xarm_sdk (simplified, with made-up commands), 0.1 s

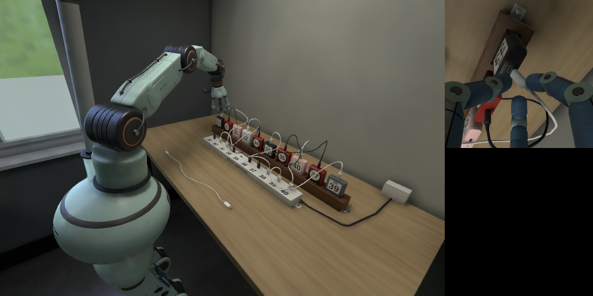R 620 372 150, 20 2 -98, 98 -3 20, 19, tips 0 -17 146, 15 8 146, -15 9 147. Base. Camera -100 -619 556, 53 71 -48, 81 -58 3
arm.set_servo_cartesian([619.6, 371.6, 150.4, 168.2, -1.2, 88.6])
arm.set_gripper_position(111)
arm.move_thumb(0.0, -17.0, 146.2)
arm.move_index(14.7, 8.4, 146.5)
arm.move_middle(-15.4, 9.3, 147.1)
base.move(0.0, 0.0, 0.0)

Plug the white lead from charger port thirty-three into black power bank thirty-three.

arm.set_servo_cartesian([620.6, 370.7, 149.4, 168.7, -1.1, 88.1])
arm.move_thumb(0.0, -17.0, 146.3)
arm.move_index(14.6, 8.2, 146.5)
arm.move_middle(-15.8, 9.8, 147.6)
base.move(0.1, 0.0, 0.0)
